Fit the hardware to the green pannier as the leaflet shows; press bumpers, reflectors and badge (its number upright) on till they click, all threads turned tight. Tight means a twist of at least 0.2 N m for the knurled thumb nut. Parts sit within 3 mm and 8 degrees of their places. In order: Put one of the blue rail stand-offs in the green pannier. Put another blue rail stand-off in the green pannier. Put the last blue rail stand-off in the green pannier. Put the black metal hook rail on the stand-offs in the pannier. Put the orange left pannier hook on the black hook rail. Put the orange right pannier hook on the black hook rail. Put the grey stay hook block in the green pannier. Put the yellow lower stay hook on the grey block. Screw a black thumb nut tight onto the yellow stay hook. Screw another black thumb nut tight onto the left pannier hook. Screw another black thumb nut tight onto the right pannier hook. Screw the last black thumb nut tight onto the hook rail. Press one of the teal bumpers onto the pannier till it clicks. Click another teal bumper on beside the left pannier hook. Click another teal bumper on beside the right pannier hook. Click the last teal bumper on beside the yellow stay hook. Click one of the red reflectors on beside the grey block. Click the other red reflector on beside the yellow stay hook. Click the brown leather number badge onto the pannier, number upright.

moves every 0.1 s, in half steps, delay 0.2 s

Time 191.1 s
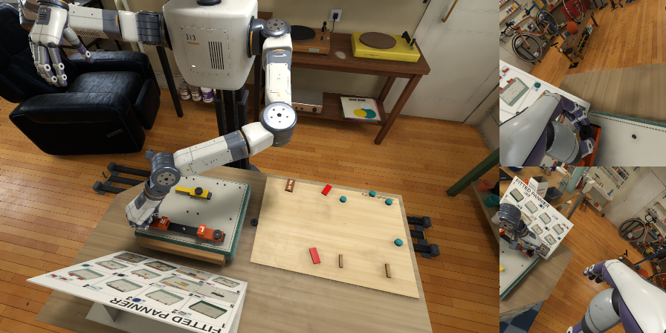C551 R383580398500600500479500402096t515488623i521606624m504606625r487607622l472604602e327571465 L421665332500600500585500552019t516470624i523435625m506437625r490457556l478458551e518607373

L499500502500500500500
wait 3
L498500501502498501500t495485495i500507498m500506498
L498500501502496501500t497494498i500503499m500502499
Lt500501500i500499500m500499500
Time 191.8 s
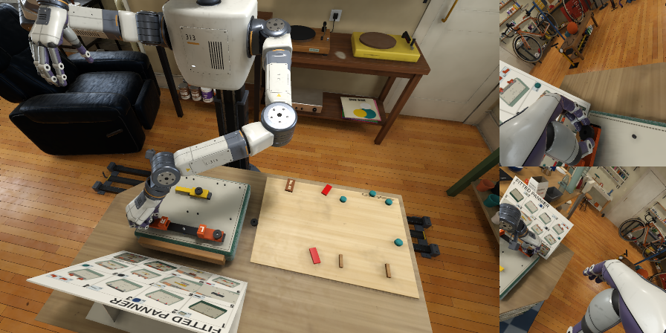C551 R383580398500600500479500402096t515488623i521606624m504606625r487607622l472604602e327571465 L421665332500600500585500552019t516470624i523435625m506437625r490457556l478458551e518608374

L498500501500494500500t500503500i499497500m500497500
L499500502501468498500t500503500i499496500m500496500
L501500502501440498500i500497500
L500500500500422500500t500501500
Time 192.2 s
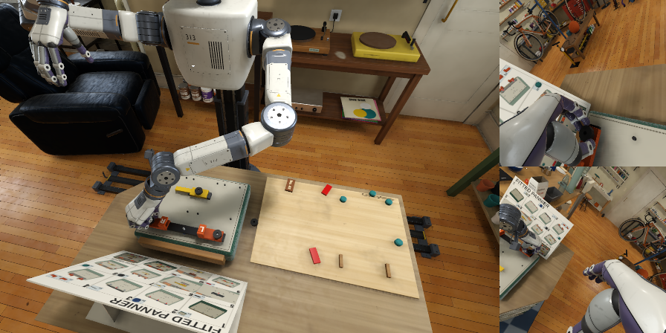C551 R383580399500600500479500402096t515488623i521606624m504606625r487607622l472604602e327571465 L420665332499600500584500555023t516473624i523434625m505435625r490457556l478458551e518608374

L500500500500416500500m500499500r500501501l500501501
L500502500500416500500t499501500m501498500r500503503l500500503e449506505
L500502500499416498500r500502506l500501504
L500500500499416498500t499501500
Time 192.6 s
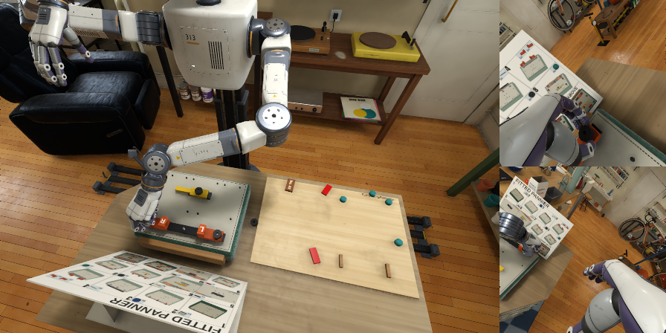C551 R383580399500600500479500402096t515488623i521606624m504606625r487607622l472604602e327571465 L421665332499600501544500590027t516474624i523431625m506432625r490458557l478458552e511609374

L500500500501422498500r500500503l501503504
L500500500501448498500r500500502l501502503
Lr500500502l501501503
L502502501r500500502
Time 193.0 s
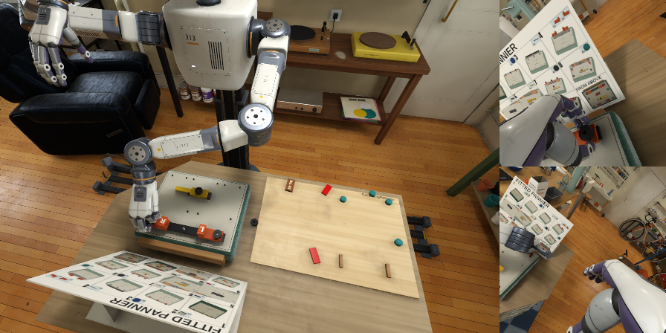C551 R383580399500600500479500402096t515488623i521606624m504606625r487607622l472604602e327571465 L420665332499600500492499600029t515475624i523431625m506431625r490460562l478461557e499611377

Lr500500502
L502500501500500500500r500500502l500500501
L500500500
L500500500500498500500t500496500i501504500m500504500
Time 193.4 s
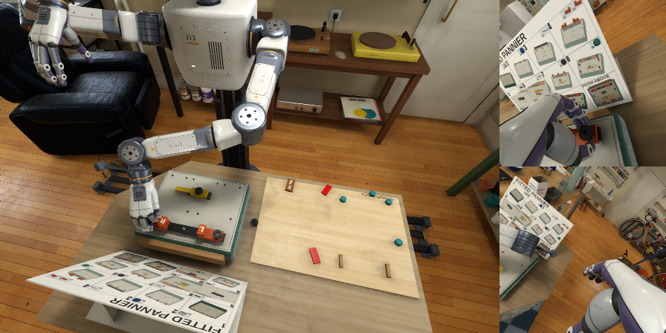C551 R383580399500600500479500402096t515488623i521606624m504606625r487607622l472604602e327571465 L421665332500600500487500599029t515475624i523431625m506431625r490460565l479461559e499611377

L500500500498496499500
L502500501i500505500m500504500
L502500501500500500500t500497500i500502500m500505500
L502500501500502500500i499500500m499500500
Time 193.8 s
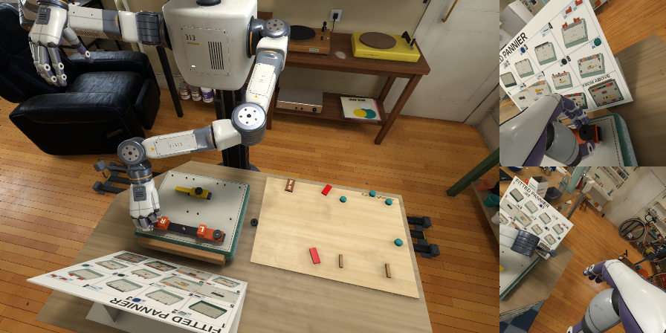C551 R383580399500600500479500402096t515488623i521606624m504606625r487607622l472604602e327571465 L421665332500600500485500599023t515472624i524434625m506434625r490460566l479461560e498611377

L500500500t500496499i499504499m500502499
L500500500500510500500t501484495i498510497m500508496r500500498l500500498
L500500500500524500500t502474490i498516495m500514494r500500497l501500497e523490492
L502500501500534500500t502474490r500500497
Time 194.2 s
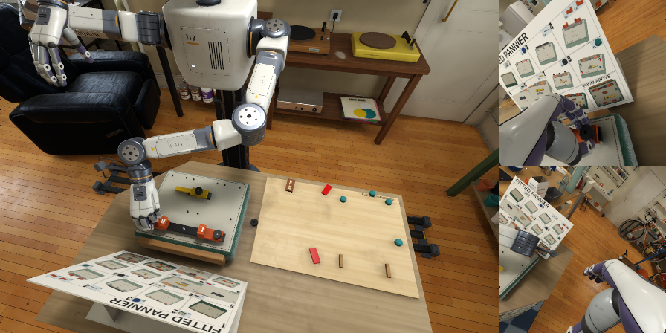C551 R383580399500600500479500402096t515488623i521606624m504606625r487607622l472604602e327571465 L421665332500600499487501599021t516471624i524435626m506435625r490460566l479461560e499611377

L502498501500540500500i498516495r500500497l501499497
L500500500500540500500i498515495r500500497
L498500499500542500500t497477491i498515495m499510496r500500497l500500498
L498500501500534500500t495478492i498514496m500508497r500500497l500500498
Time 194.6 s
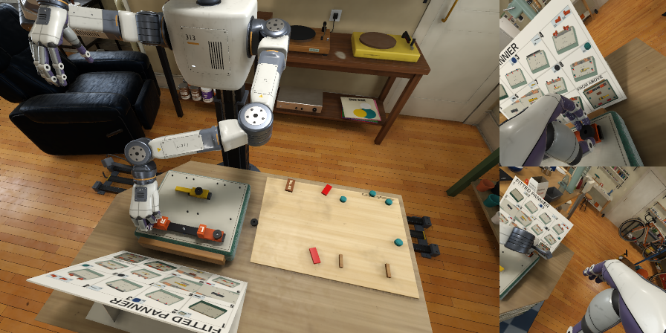C551 R383580398500600500479500402096t515488623i521606624m504606625r487607622l472604602e327571465 L421665332500600499509501600018t519469624i524435626m506437624r490460562l479460556e506609375

Lt493480493i498513496l500500498
Lt493482493m501507497r500499497l500499498
Lt492483494i498512496l500499498
Lt491483494i498511496m500507497
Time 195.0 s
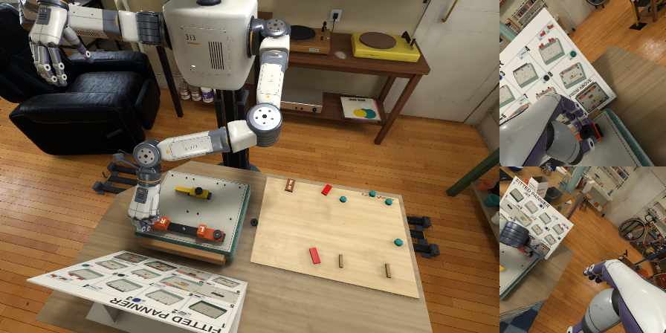C551 R383580398500600500479500402096t515488623i521606624m504606625r487607622l472604602e327571465 L421665332500600499527501596018t521469624i524436626m506437625r490460559l479460553e509609375

L500500500502504501500t491484495i499511497r499499499l500499499
L500500500502514501500m500507498
L500500500502526501500t493483494r500498499
L499500502500534500500i498510497m500506498
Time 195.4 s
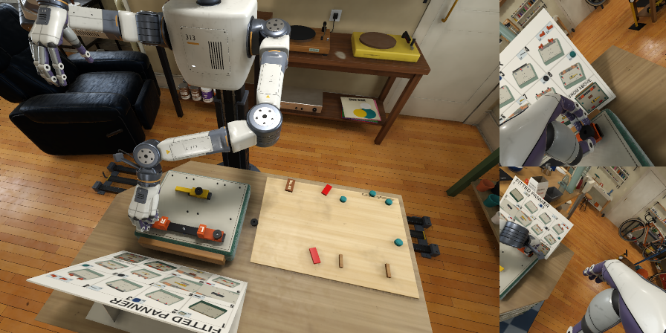C551 R383580399500600500479500402096t515488623i521606624m504606625r487607622l472604602e327571465 L421665332500600500527500596019t518470624i524436625m506437625r490459557l478459551e509609375

L499500502500534500500t496484495
L498500501500534500500
L498500501502534501500t495485495m501504498e518490496
L498500501500534500500
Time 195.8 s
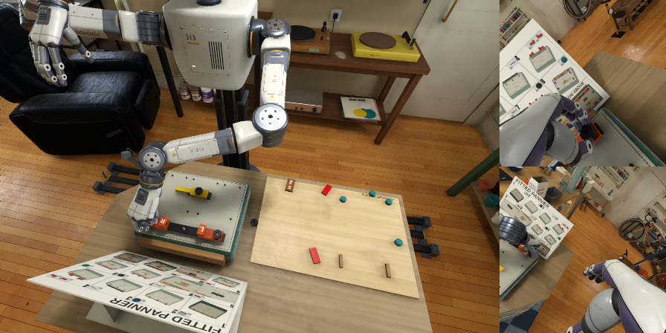C551 R383580398500600500479500402096t515488623i521606624m504606625r487607622l472604602e327571465 L421665332500600500547500588018t516470624i524435626m505438625r490457556l478458551e514609374

L498498501500532500500
L495498503500522500500t499486496m500502499
L495498505t500487496i498512496
hold
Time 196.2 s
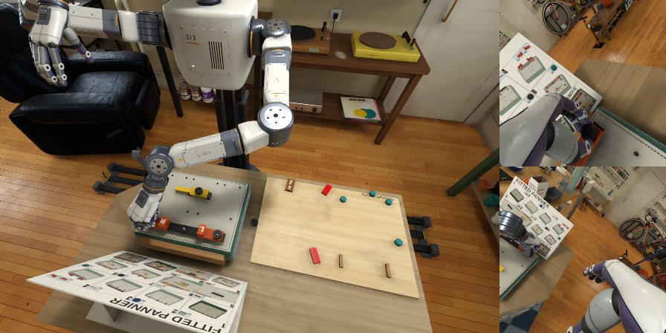C551 R383580398500600500479500402096t515488623i521606624m504606625r487607622l472604602e327571465 L422665331500600500565500576017t513469623i524434626m506439624r490457556l478458551e517608374

Lm501501500
Lt499485495
L494498507501508502500
L494498509501520502500
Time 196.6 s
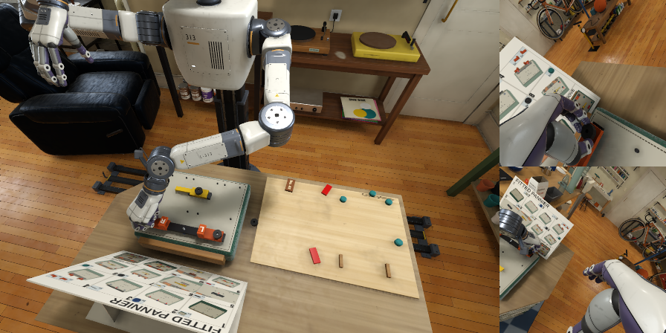C551 R383580398500600500479500402096t515488623i521606624m504606625r487607622l472604602e327571465 L422665331500600500566500575017t514469624i524435626m506440624r490457556l478458551e517608374

L492500508502528501500
L492500508502532501500
L491498510500526500500t501486496i498514496
hold
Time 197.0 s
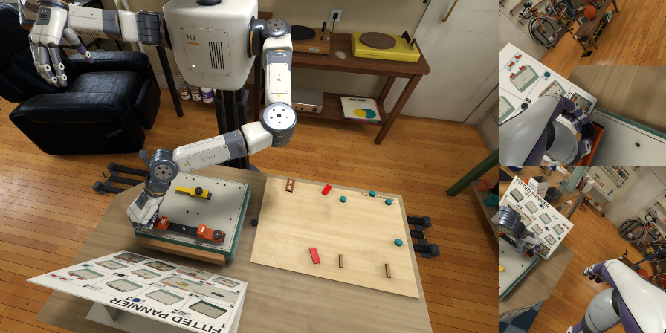C551 R383580398500600500479500402096t515488623i521606624m504606625r487607622l472604602e327571465 L422665331500600500575500566016t512468623i524434626m506440624r490457556l478458551e518608374

hold
Lt503487496m500499500
hold
Lt502491497i500511497
L493498511502500501500t500497499i500504499
L494500509504498501500t500501500i500499500
Lt500503500i500497500m500497500
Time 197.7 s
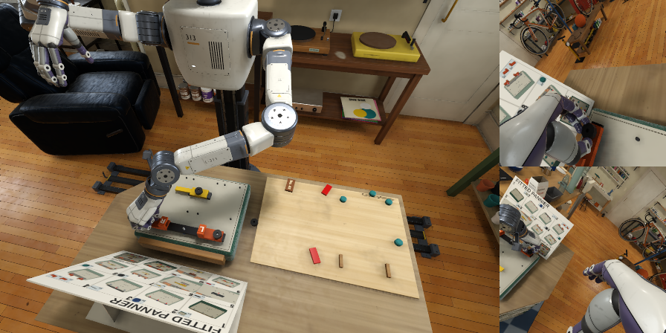C551 R383580398500600500479500402096t515488623i521606624m504606625r487607622l472604602e327571465 L422665331500600500580500560016t513468623i523434626m506441624r490457556l478458551e518608374

L494498509502494501500t500504500i500496500m500495500
L494498509500470500500
L494500507500444500500i500499500
L499500504500426500500i500501500m501499500e473502501
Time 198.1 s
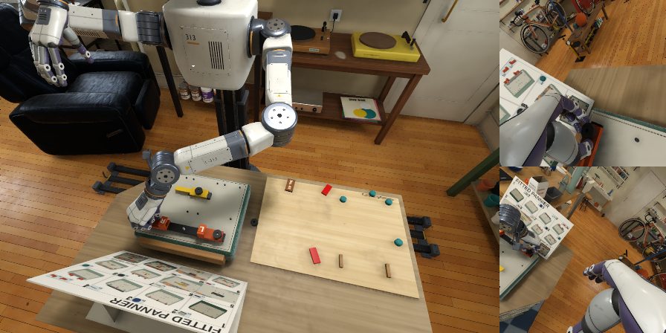C551 R383580398500600500479500402096t515488623i521606624m504606625r487607622l472604602e327571465 L421665331500600501577500563024t512472623i523430626m505437624r490457556l478458551e518608374

L499500502500422500500m501500500
L500500500500420500500
L500502500498424499500m500503500
L502500501498448499500
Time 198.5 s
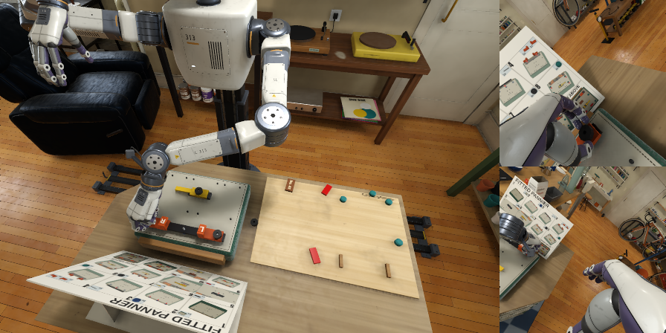C551 R383580399500600500479500402096t515488623i521606624m504606625r487607622l472604602e327571465 L421665332499600501540499591027t512473623i523430626m506433625r490457556l478458551e511609374

Lm500503499
Lm500504499
hold
Lm499504499
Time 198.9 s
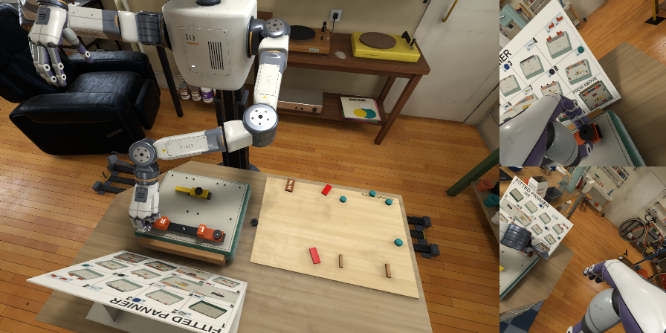C551 R382580399500600500479500402096t515488623i521606624m504606625r487607622l472604602e327571465 L421665332498600500512500599026t512473623i523430626m507434625r490457556l478458551e506610375

L500500500501498498500t503498501i501506499m499500500r500503510l501503509
L498500499501494496500m500499500
Lt502497501i500506500
Lt500496500i500499500
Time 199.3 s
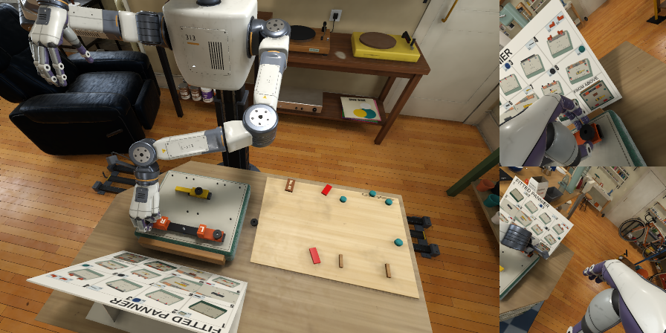C551 R383580399500600500479500402096t515488623i521606624m504606625r487607622l472604602e327571465 L421665332499600500511500599024t514472624i524433625m506434625r490460562l479461556e505610375

L500500500498502499500t501489497i499505498m500505498r500499499l500499499
Lt503478492i498511496m499511496r500500497l500500497
L501500498500510500500t503476491i498514496m499512496l501500497e509492496
L501498498500522500500t503482494i498510497m500508497r500500497l501500497e520492495
